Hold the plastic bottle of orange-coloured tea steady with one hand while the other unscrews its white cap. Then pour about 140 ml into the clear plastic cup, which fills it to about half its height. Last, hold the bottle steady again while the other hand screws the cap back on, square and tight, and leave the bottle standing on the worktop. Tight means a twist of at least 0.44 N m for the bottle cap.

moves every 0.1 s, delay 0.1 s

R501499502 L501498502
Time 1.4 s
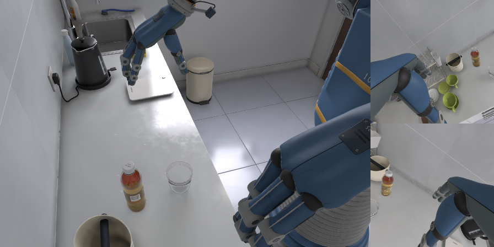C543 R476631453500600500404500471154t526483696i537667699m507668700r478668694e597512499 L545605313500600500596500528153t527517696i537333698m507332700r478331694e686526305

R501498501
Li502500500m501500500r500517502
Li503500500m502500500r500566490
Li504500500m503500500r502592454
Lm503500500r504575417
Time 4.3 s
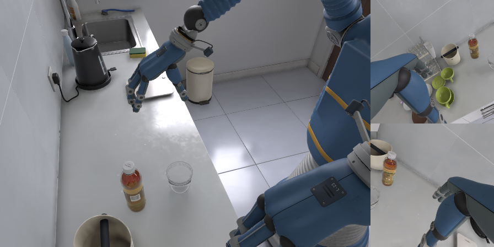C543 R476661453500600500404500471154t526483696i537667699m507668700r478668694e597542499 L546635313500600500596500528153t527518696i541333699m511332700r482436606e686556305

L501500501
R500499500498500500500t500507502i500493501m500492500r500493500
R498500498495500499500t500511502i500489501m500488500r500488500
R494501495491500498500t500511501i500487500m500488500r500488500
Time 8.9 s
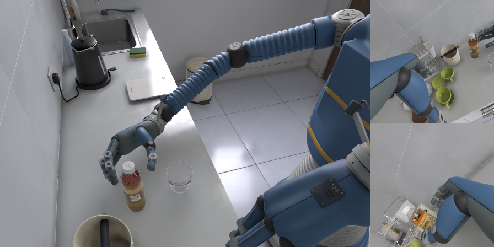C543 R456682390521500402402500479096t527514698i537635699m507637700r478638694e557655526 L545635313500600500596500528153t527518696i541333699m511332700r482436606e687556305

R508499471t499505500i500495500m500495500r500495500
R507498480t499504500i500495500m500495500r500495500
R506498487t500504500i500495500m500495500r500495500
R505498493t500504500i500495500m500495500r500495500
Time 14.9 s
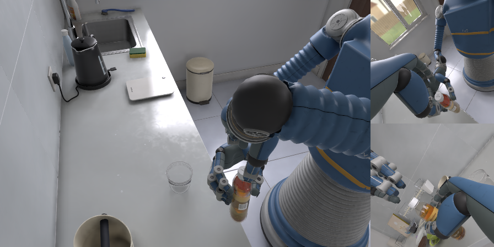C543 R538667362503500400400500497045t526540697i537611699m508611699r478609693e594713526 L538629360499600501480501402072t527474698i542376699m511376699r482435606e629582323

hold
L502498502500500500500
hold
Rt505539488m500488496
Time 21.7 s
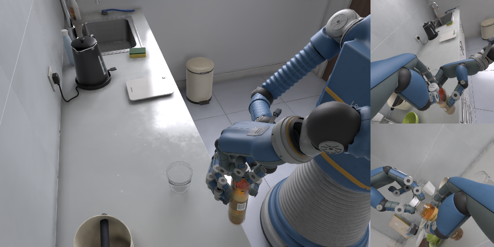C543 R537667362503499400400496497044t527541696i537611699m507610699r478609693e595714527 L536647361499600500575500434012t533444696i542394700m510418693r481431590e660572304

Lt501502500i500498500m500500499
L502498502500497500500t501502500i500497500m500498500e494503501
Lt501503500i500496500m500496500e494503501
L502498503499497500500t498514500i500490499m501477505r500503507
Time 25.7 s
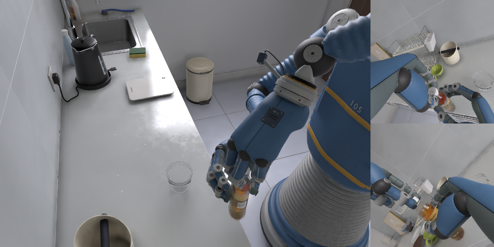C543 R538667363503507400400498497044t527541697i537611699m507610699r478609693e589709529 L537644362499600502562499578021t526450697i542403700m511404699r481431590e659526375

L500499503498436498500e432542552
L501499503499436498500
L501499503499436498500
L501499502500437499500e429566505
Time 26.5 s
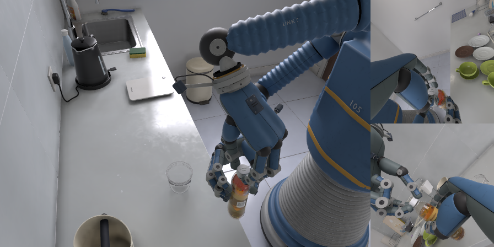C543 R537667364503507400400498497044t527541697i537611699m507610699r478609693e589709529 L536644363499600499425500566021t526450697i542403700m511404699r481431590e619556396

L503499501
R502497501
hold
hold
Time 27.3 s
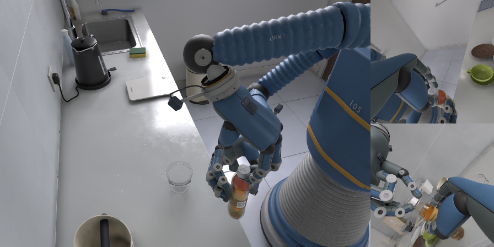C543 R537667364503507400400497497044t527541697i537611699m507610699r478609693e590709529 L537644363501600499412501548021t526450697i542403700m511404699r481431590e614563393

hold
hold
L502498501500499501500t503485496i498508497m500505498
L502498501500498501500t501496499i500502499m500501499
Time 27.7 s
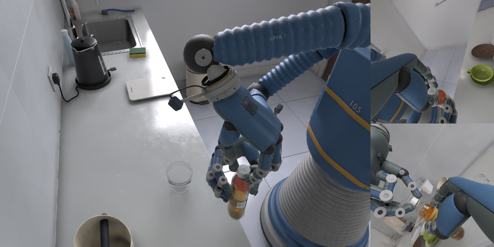C543 R537667363503507400400497497044t527541697i537611699m507610699r478609693e589709529 L537644362500600500412501548021t526450697i542403700m511404699r481431590e614563393

Lt500501500i500499500m500499500
L502498501500501500500t500502500i500498500m500498500
L502499501500505500500t500503500i500497500m500497500
L502499501500509500500t500505500i500493500m500493500r500501502
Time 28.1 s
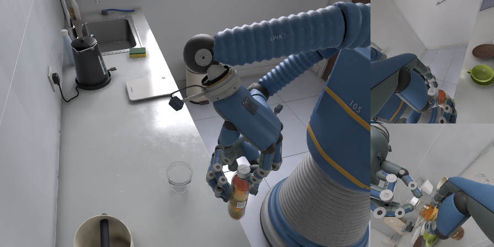C543 R537667363503507400400497497044t527541697i537611699m507610699r478609693e590709529 L537644363500600499411500546025t526453698i542401700m511402699r481431590e614563393

L502498501500519501500t500508500i499489500m500488500r500502508e507489504
L502497500500531500500t500505500i499492500m500492501r500502508
L502497500500546500500i500497500r500501509
L502497500500556500500r500501508e542454510
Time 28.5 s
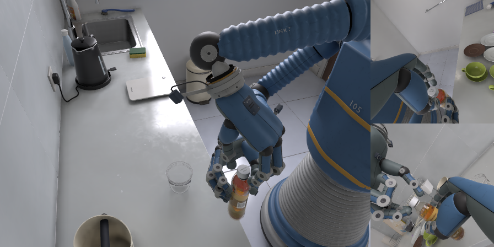C543 R537667363503507400400498497044t527541697i537611699m507610699r478609693e590709528 L537644363500600500423500564043t526460698i542390700m511391699r482433597e618557395

R501498500 L502496501500561501500r500502507
L502496501499563501500e554452487
L502496501499563501500r500501502e553458474
L502497501499563501500r500500501e551464458
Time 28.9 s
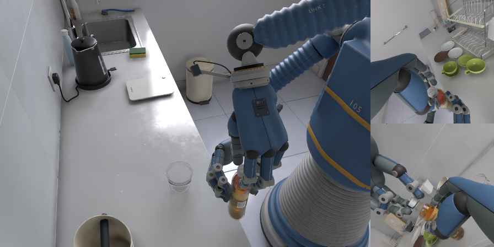C543 R537667363503507400400497497044t527541697i537611699m507610699r478609693e590709528 L537644362501600501483500599043t526460698i542391700m511391700r482435605e637538397

R501498500500501500500 L502497501500562501500
L502497502501560501500
L502498502501555501500e534493423
L502498501501550501500
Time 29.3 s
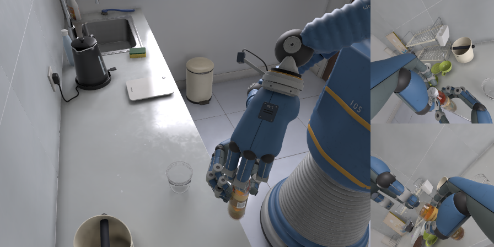C543 R537667363503507400400497497044t527541697i537611699m507610699r478609693e590709528 L537644362501600499556500583043t526460698i542391700m511391700r482435606e656527380

L501498501501546501500
L501498500502543501500
L501498501502542501500e510540402
R501497501 L501498500502541501500
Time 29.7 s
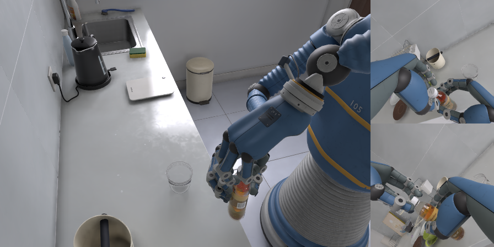C543 R537667363502507400400498497044t527541697i537611699m507610699r478609693e590709528 L537644363501600498593500537043t526460698i542391700m511391700r482435606e665529353

Rt503538489i499476494m500487496 L501498500502540501500
L500498499502538500500
L501498500502538500500
L500498499502538500500e482572441
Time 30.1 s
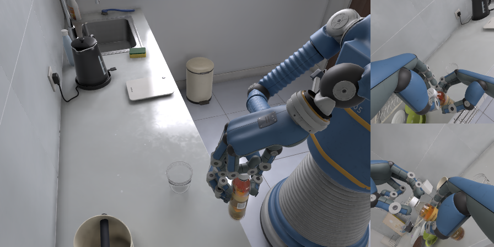C543 R537667363502507400400498498044t527540697i536611699m507610699r478609693e590709528 L537644363500600498599499488043t526460698i542391700m511391700r482435606e668546322

L501498499503539500500
L501499499503539500500
L501499499503540499500
L501500500502542499500
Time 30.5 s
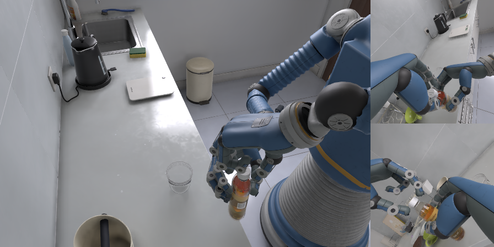C543 R537667363502507400400498498044t527540697i536611699m507610699r478608693e590709528 L537644363500600498583499444043t526460698i542391700m511391700r482435606e663567306

L501500501501545499500
L501500502501549499500e441539518
L501500502501553499500
L501500502500552498500
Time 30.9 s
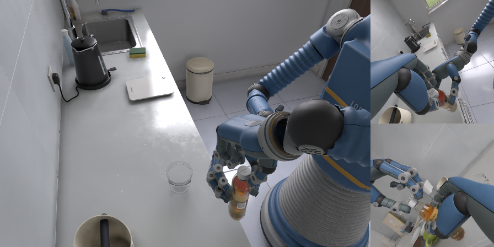C543 R537667363502507400400498498044t527540697i536611699m507610699r478608693e590709528 L537644362499600499542500409043t526460698i542391700m511391700r482435606e650580305

R501497501500499500500 L501501502500548498500
L501500503499535498500
L502499502498519498500
L502499502
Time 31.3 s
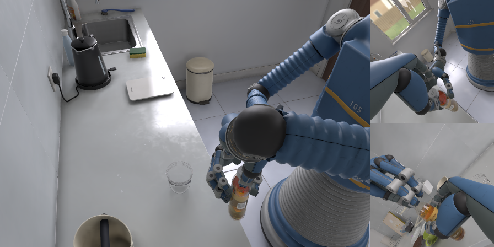C543 R537667363503507400400498497044t527540697i536611699m507610699r478608693e590709528 L537644362498600502484501401043t526460698i542391700m511391700r482435606e631588317

R502497501
hold
Lm500501500
L501499501t500492500i500509500m500510500
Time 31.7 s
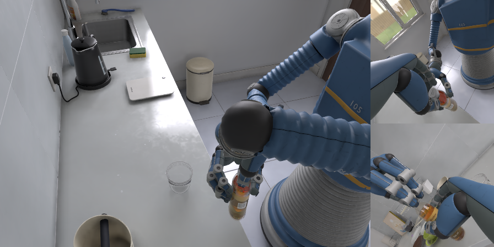C543 R538667363503507400400498497044t527540697i536611699m507610699r478608693e590709528 L537644363499600500479500402043t526460698i542391700m511391700r482435606e628587320

L501498499500498500500t500489500i500512500m500512500
L502498498500497500500t500494501i499511500m500506500
L502498498500496500500t500505500m500504500
L502499499500495500500t501489496i499504498m500505497r500500498
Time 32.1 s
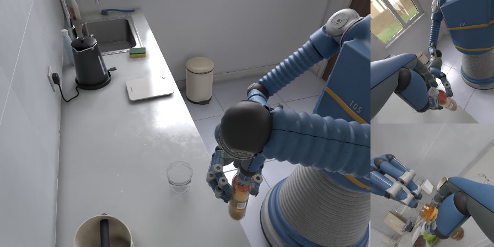C543 R537667363503507400400498497044t526540697i536611699m507609699r478608693e590709529 L537644362500600500480500402026t526453698i542401700m511401700r482435606e628587320

L501499500500495500500t503471491i498510496m499513494r500500495
L501498500500495500500t503473492i498510496
L501498501500496500500t503474492i498513495m499511495r500500495
L501498502500488500500t503473492i498514495m500512495r500500495e506504492
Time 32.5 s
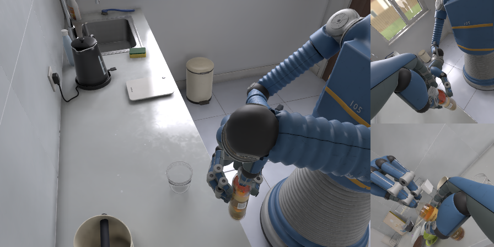C543 R538667363503507400400498497044t526540697i536611699m507609699r478608693e589709528 L537644361500600500486500401022t526451697i541402699m510404698r482435602e630587318

L501498502500476501500t503472491i498516495m500514494r500499495
L502497501500462501500t503471491r500499496
L502497500500453501500t504466488i497518494m499516493r500499496
L503496501501449502500t505460485i496520493m499519492r500499496e552482469
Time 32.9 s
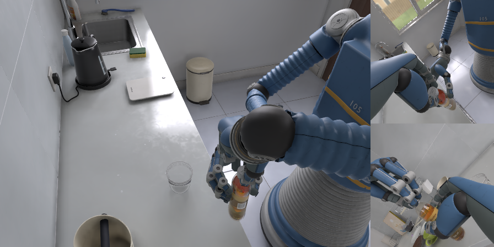C543 R537667363503507400400498497044t526540697i536611699m507609699r478608693e590709529 L536644361501600499510498401021t526451697i542403699m511404698r482434596e638585312

L502497502501450502500r500499496e549480477
L502497502502453503500t504462486m499518492r500498497
R500497502 L501497502501456503500t504463487m498517492r500498498
R500497502 L501497502501459503500t504465488i497519494m498516493
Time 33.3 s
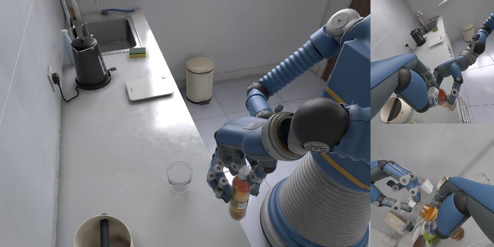C543 R538667363503507400400498497044t526540697i536611699m507609699r478608693e590709529 L537644361502600499565498424020t526450697i542403699m511405698r481433591e656576304

L501497502500461502500t504467489i497518494m499515493
L501498502500463501500t503470490i497517494m500514494
L501498502499463501500t503472491i498516494m500513494e509447542
L501498502499463501500t503473492
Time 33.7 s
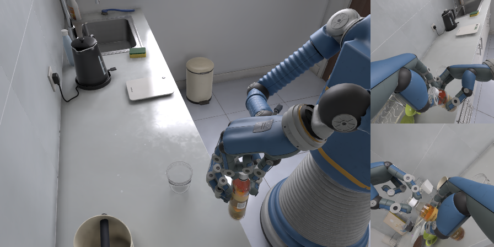C543 R537667363503507400400498497044t526540697i536611699m507610699r478608693e589709529 L537644361501600501593499464020t526450697i541402699m510405698r481432590e666560309

L501498502498462501500i498515495m500512495
L501498502498461501500e492444579
L501498502498459501500
L501498501498458501500
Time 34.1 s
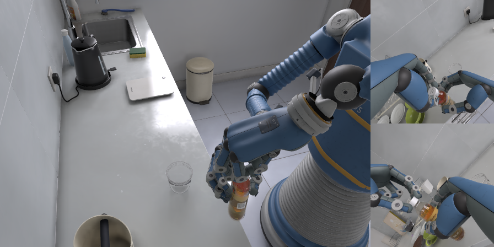C543 R537667363503507400400498497044t526540697i536611699m507610699r478608693e589709529 L537644361501600502600499510021t526451697i542403699m511404699r481432590e668540330

L501498501497456500500e474470594
L500498501497454500500
L500498501497451500500
L500499501497445500500e454507584
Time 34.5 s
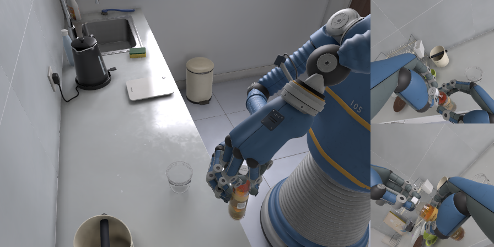C543 R537667363503507400400498497044t526540697i536611699m507610699r478608693e589709529 L537644361500600502581499559021t526450697i542403699m511404699r481432590e663527360

R502497501 L500498501498441499500
L500499502498438499500
L500499502498438499500e434542553
L500499502498438499500
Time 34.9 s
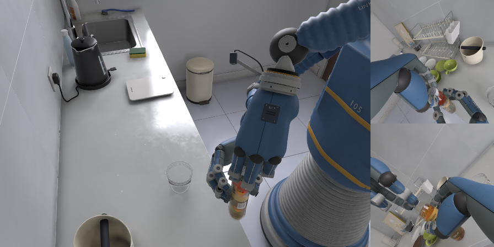C543 R537667363503507400400498497044t527540697i536611699m507610699r478608693e589709528 L537644361499600502525498597021t526451697i542403699m511404699r481432590e649530386

L501499502498438499500e429559521
L501500501499438499500
L501500501499441499500t503474492
L501501501500448499500
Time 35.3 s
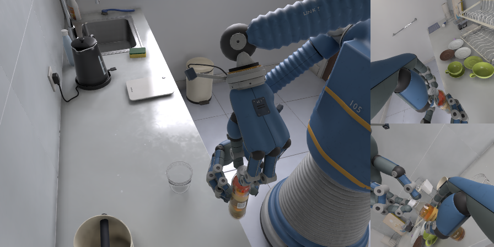C543 R537667363503507400400498497044t527540697i536611699m507610699r478608693e589709528 L537643361499600500450499587021t526450697i542403699m511404699r481432590e628546396

L502500501500460499500
L502498500501477499500
R502497501 L503496500
L503494500
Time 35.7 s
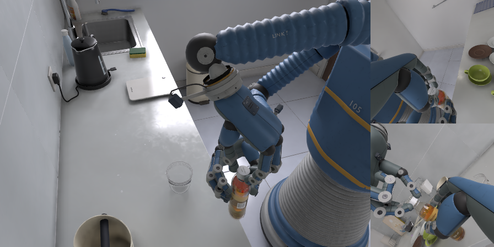C543 R537667363503507400400498497044t527540697i536611699m507610699r478608693e589709528 L536644361500600499413500549021t526451697i542403699m511405699r481432590e615562393

L502494501
L502495501t502478494i497512496m499509496r500499499
L501497501500500500500t502483495i498510497m499507497
hold
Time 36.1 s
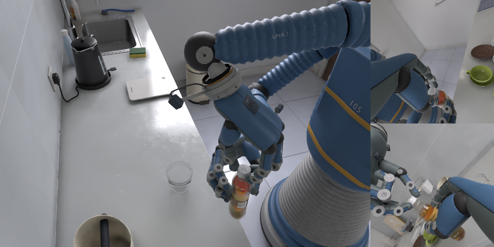C543 R538667363503507400400498497044t527540697i536611699m507610699r478608693e589709528 L537642362500600500412500548021t526451697i542403699m511404699r481431590e614562392

Lt502482495
Lt502480495i498512496m500508497r500500501
Rt502539488i501476493m501489496r500497500 L502497500t502479494m500509496
L502494500
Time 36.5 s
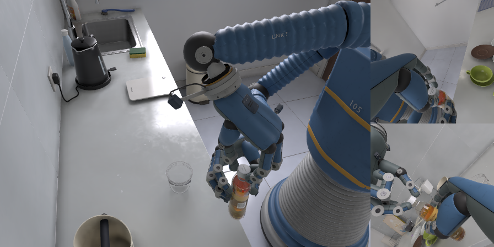C543 R537667363503507400400498497044t527540697i536611699m507610699r478608693e589709528 L536642362500600500412500548021t527451697i542402699m510404699r481431589e614562392

L502489500t502480494
L502485500e493510493
R500497503 L503483500e491511498
R499497508500500498500 L503485500e489515513
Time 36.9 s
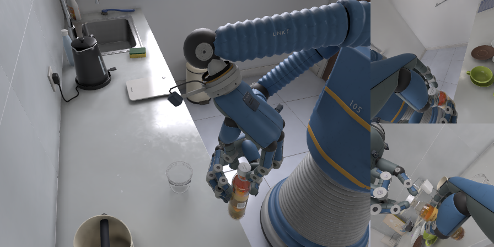C543 R537667363503507400400498497044t526540697i537611699m507610699r478609694e589709528 L536640361500600500412500548021t527451697i542403699m511405699r481431590e614562392

R496497515501500496500 L503485501e489519526
R493497526501500492500 L501485503t502478494i497513496e490519524
R489496536502500490500 L500486504499501501500t502475492i497514495m500511496e491515513
R485497546503500487500t503539488r500495499e483478542 L501492502t502472491i497516494m500512495
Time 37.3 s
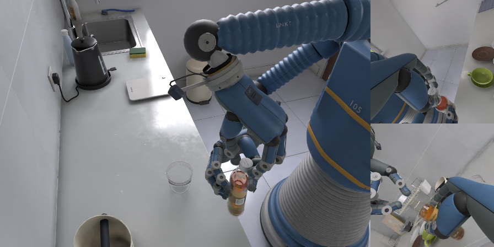C543 R536667367503508400400502497044t526540697i537611699m507610699r478609694e588707532 L537635361500600501412499547021t527451697i542403699m511405699r481431590e614563399

R483496552504500485500e475463554 Lt503470490i497517494m499513494
R481498556505500482500e471451561
R480497556505499480500e473447561 L502499500499500500500
R481500550506499479500e476446553
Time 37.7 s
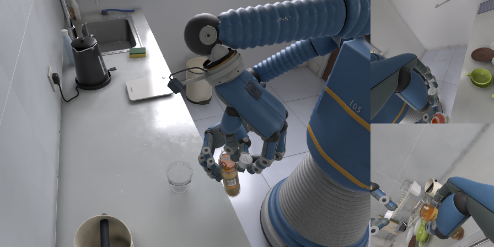C543 R530667384503510401402520499044t526540697i537611699m507610699r478609694e582698549 L536633362499600500412499548020t527450697i541403699m510405698r481431590e614563401

R483502541506499479500e477443545 L503499500
R485504529506499479500e478447530
R486506519507499479500
R488509510507499479500
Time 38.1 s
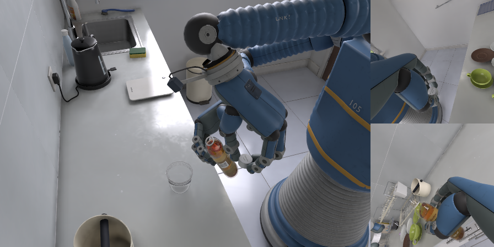C543 R524668400507515401411545500044t526540697i537611699m507610699r478609694e574680566 L536633362499600499412500548020t527450697i541403699m510405698r481431590e614563401

R491509503508500480500
R493509500507500481500
R494507498506500484500e488487484
R496505498505500488500e492494485
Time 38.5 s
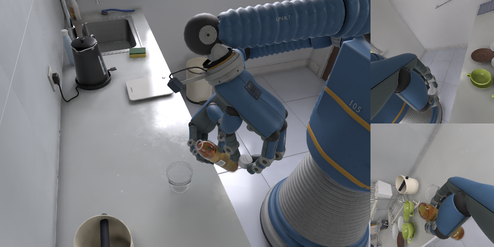C543 R520673402512520403425566504044t526540697i537611699m507610699r478609694e569670566 L536633362499600499412500548020t527450697i541403699m510405698r481431590e614563401

R498503498503500492500e494497487
R500500499502500495500t504539488r500494499 Lt502470490m500512495
Rt505544486i499474493m500484496r500493498
hold
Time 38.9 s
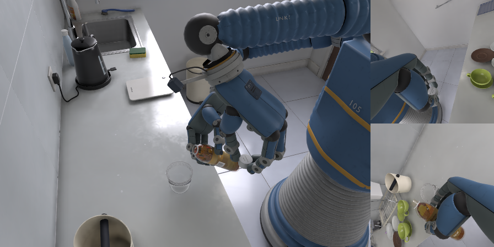C543 R519675402515522404434575506044t526540697i537611699m507610699r478609694e567668563 L536633362499600499412500548020t526450697i541403699m510405698r481431590e614563401

hold
hold
Rt504545485i500472492m501484495
hold
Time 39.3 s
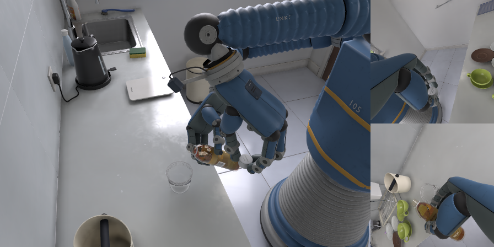C543 R519675402515522404434575507044t527540697i536611699m506610699r478608694e567668563 L536633362499600499412500548021t526450697i541403699m510405698r481431590e614563401

R502498499 Lt502471490
hold
hold
R501498499
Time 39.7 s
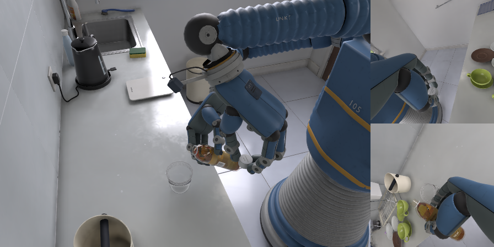C543 R519675402515522404434575507044t526540697i536611699m507609699r478608694e567668563 L536633362499600499412500548020t526450697i541403699m510405699r481431590e614563401

hold
hold
hold
hold
